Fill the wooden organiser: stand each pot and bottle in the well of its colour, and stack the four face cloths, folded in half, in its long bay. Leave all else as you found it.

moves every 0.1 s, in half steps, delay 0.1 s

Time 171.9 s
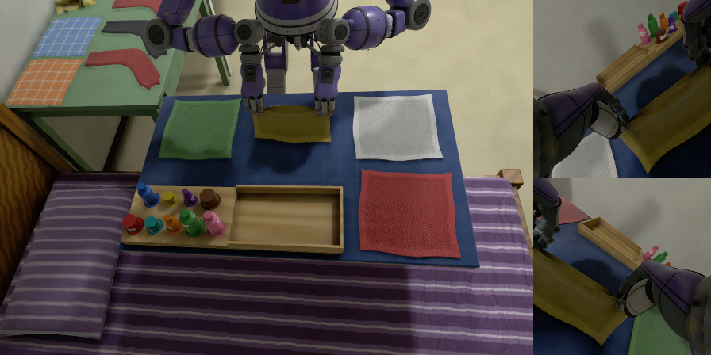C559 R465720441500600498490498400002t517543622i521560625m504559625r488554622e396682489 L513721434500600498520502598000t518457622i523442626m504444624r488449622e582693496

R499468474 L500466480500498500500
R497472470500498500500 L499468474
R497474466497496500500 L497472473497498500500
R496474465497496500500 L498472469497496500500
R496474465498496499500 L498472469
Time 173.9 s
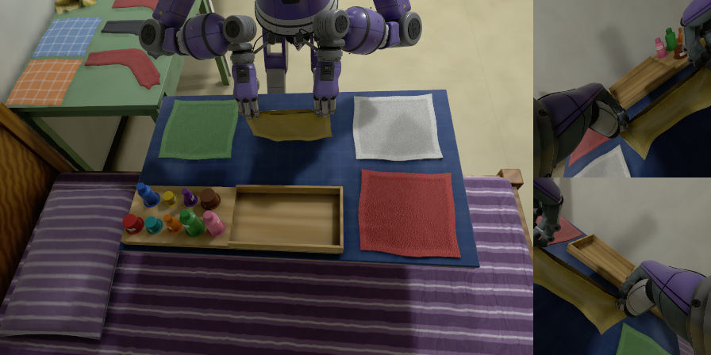C559 R464705423500600495496495400002t517543622i521560626m504559625r488554622e396676477 L511705419499600496515504599000t516455622i522442626m504445624r488450622e572694478

Li498521491
Lt502482490m500507497
Lr500501500
hold
Lr500499500
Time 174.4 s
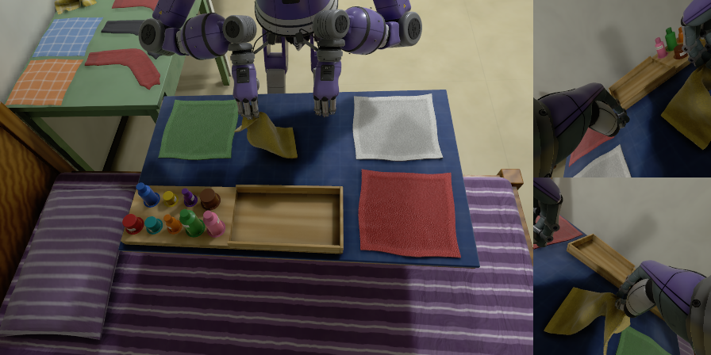C559 R464705423500600495496495400002t517543622i521560626m504559625r488554622e396676477 L511705419499600496515504599000t515448619i522445625m504449623r488450622e573694478

hold
hold
Lt503485492i497517493m501505498
Lt502494496i498511495m501502499
Lt501502500i499507498m501500500
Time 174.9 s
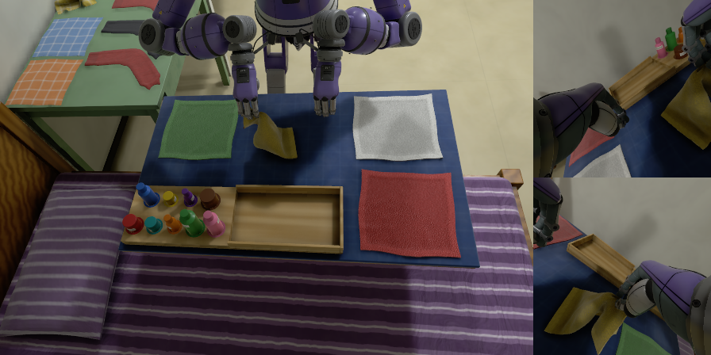C559 R464705423500600495496495400002t517543622i521560626m504559625r488554622e396676477 L511705419499600496515504599000t515449620i521444626m504448624r488449622e573694478

Lt500509502i501503499m500498501
Lt499508502i500502500
hold
hold
Lt500506502i500502500m500502501
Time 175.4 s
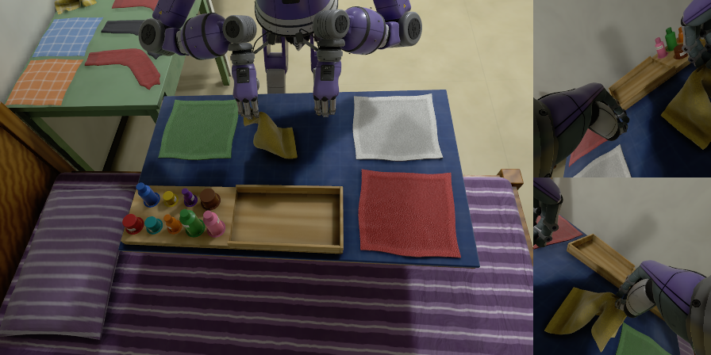C559 R464705423500600495496495400002t517543622i521560626m504559625r488554622e396676477 L511705419499600496515504599000t514457621i522446626m504447624r488449622e573694478

Lt500504502i500502500m500503501
Li500502500
Lt500500501i500502500
Lt500499501
Lt501498501
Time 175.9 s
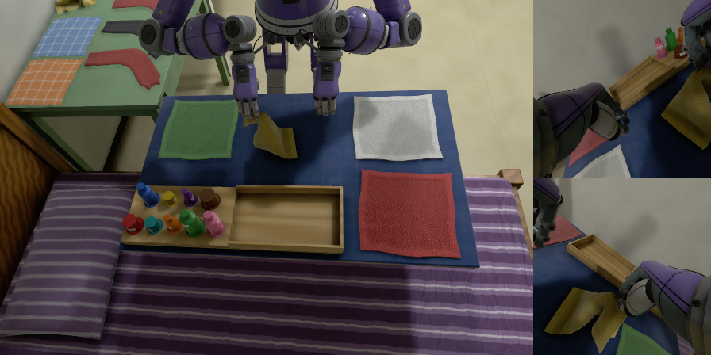C559 R464705423500600495496495400002t517543622i521560626m504559625r488554622e396676477 L511705419499600496515504599000t514461624i522448626m504449626r488449622e573694478

Lt501496501i499501500
Lt502492497i499506497m500503498
Lt502485494i499510496m500504498
Lt502490496i499506498m500503499
Lt501495498i500501499m500501500
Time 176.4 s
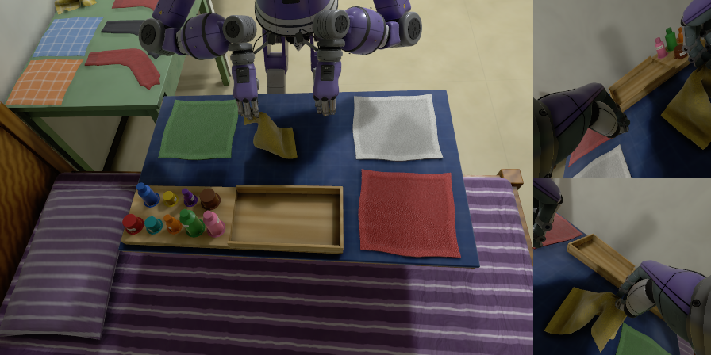C559 R464705423500600495496495400002t517543622i521560626m504559625r488554622e396676477 L511705419499600496515504599000t514459624i521451625m504451625r488449622e573694478

Lt501499499i500499500m500499500
Lt501498499m501500500
hold
Lt501497499i500495501m500499500r500499500
R498502499 L500504500t501508501i501487503m499488502r499490501
R496502495 L498508499500498500500t500525501i501470503m499476503r499478502
R491504491500498500500 L498514496t501532500i501464501m500468501r500469500e504500501
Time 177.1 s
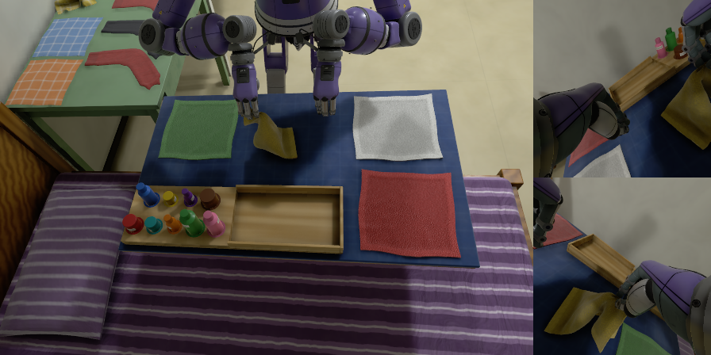C559 R464705423500600495496495400002t517543622i521560626m504559625r488554622e396676477 L511705419499600496515504599000t514462624i521449626m504447625r487446622e573694479

R489506487500496500500 L496522495i500472498m501478498r501478499
R486508485500496500500 L496528495i499486497m501487498
R483510483500496500500 L497534493i499495498m500494499r500494499
R483512483500494500500 L496536492503500500500t500501500
R484510481500494500500 L494536491i500500499
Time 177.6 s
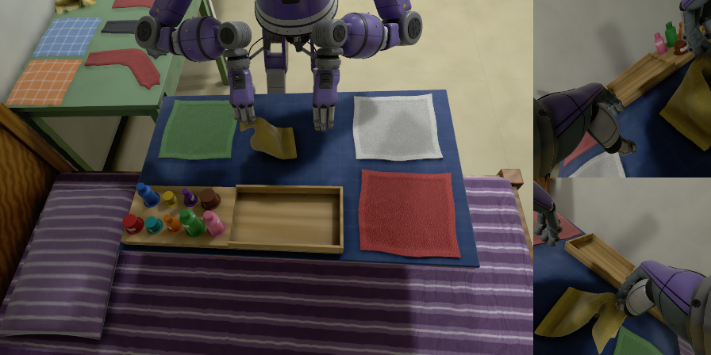C559 R460707419500600495499495400002t517543622i521560626m504558625r488554622e393674478 L510712418499600496514504599064t515493624i521413626m504415625r488416622e573695480

R482510480500494500500 L493534493
R482510480 L492532494500498500500
R482510480498496499500 L487534493
R483510483498494499500 L486532492500498500500
R483512483500494500500 L484530491502498501500
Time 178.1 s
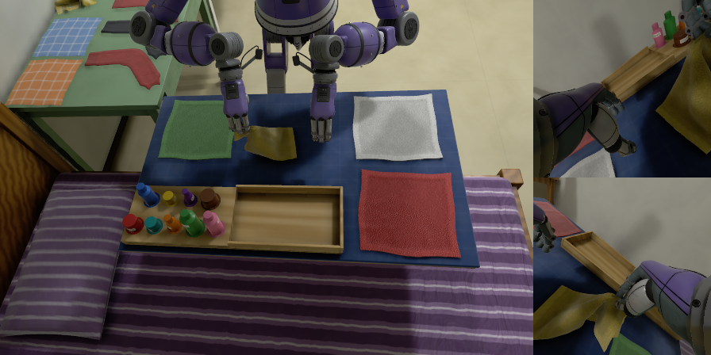C559 R456710414500600495504495400002t517543622i521560626m504558625r488554622e390671480 L508721415500600497513503599065t515493624i521413625m504414625r487413622e571696482

R484512481500494500500 L481528492500496500500
R484510481500496500500 L479524492500496500500
R484508484500496500500 L480522493500496500500
R488506486500496500500 L482520494
R489506487 L486516495
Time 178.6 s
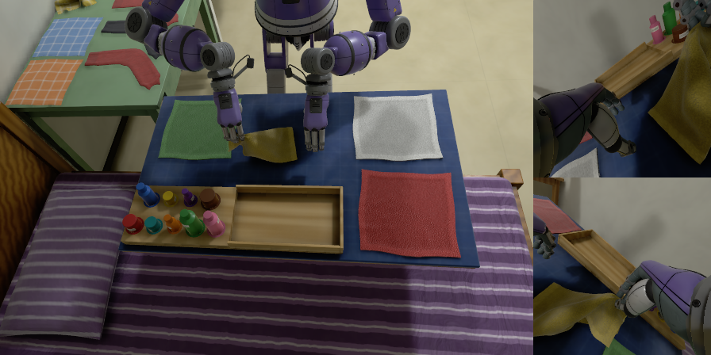C559 R451713409500600495510495401002t517543622i521560626m504558625r488554622e387669481 L503729413500600498510502600065t515493624i521413625m504414625r487413622e564698482

R491506491500498500500 L488512496500498500500
R495504494500496500500 L492510497
R495502496 L494508498
R497502498
hold
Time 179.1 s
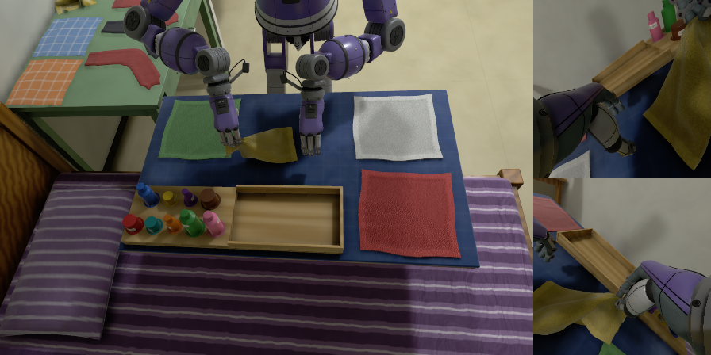C559 R449714407500600495512495401002t517543622i521560626m504558625r488554622e387668481 L500732412500600498509502600065t515493624i521413625m504414625r487413622e562699482

L500500500
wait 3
R500500503 L500500503499498502500
R500500507 L498498506
R499500514500502500500 L499496512497500500500
R499500522 L499496514496500499500e507500507
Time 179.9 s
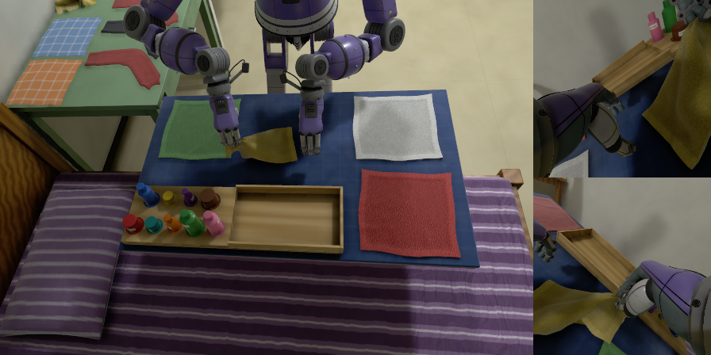C559 R449714407500600495512495401002t517543622i521560626m504558625r488554622e386668482 L500732413499600498508502600065t515493624i521413625m504414625r487413622e562699483

R497502528498502499500 L500494520496498499500e507500510
R498502533497504500500 L498490526494496501500
R499502536e489492519 L497492528494498501500
R498504538500502500500e487492518 L497494528496498499500
R497504535500504500500e489496522 L498496526496498499500
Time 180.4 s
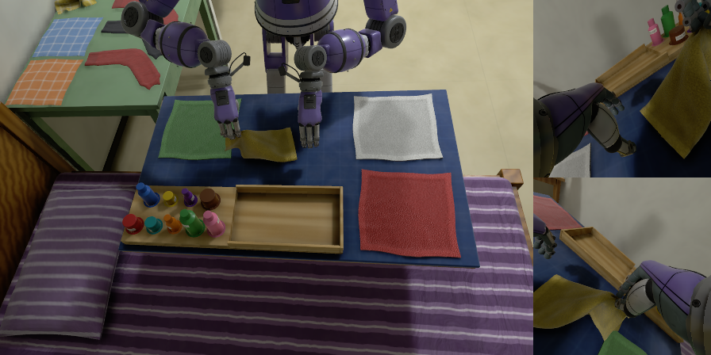C559 R449714416500600493509493401002t517543622i521560626m504558625r488554622e383667488 L499730419499600492506508600065t515493624i521413625m504414625r487413622e564700488

R498504538500504500500e491498523 L497496528494498501500
R499500536498504499500e489494522 L495496528493498500500
R498506538 L495500528493498500500
R497504535500502500500 L491500526493498500500
R497502535500504500500 L491502526493500500500
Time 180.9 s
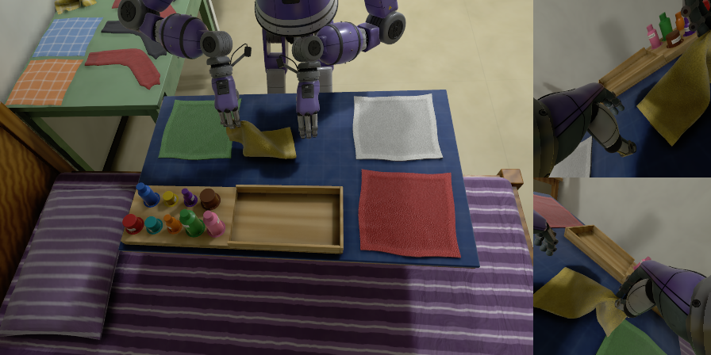C559 R448716426500600493506493400002t517543622i521560626m504558625r488554622e381666494 L498729427499599486504514599065t515493624i521413625m504414625r487413622e564701495

R499502536 L491502526494500501500
R499502532499502502500 L492502524494498501500
R497502528499504502500 L492502521494498501500
R498502523 L493502520
R499502519 L495502514497500500500
